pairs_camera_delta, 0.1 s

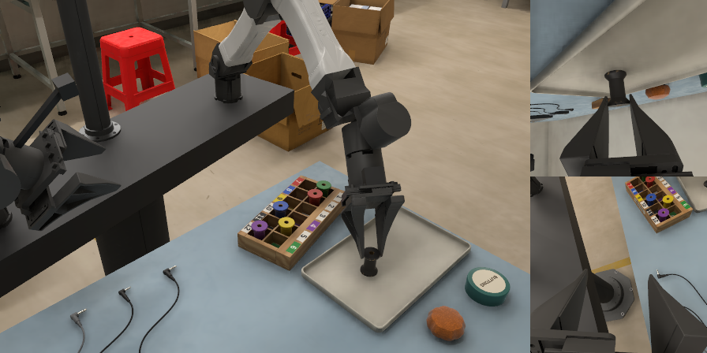R -235 -14 726, 53 27 80, 45 71 -54, 75. L 167 118 787, 9 96 -26, 100 -8 3, 27. Camera 1388, 0 -82 -57

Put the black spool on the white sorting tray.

R: position x=+0 y=+0 z=+0 | L: position x=+1 y=+1 z=-1 rotation rx=-0.4 ry=+0.1 rz=-0.2 grip=-10
